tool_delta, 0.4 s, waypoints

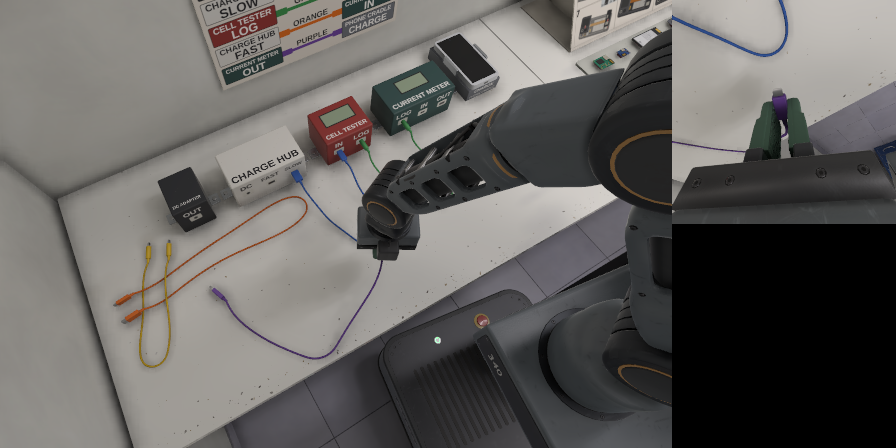R 76 697 284, 0 100 0, 100 0 -2, 11. Base. Camera 793, -1 90 43, 100 1 0

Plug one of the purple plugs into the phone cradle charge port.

R528597499499500500497 B500500500
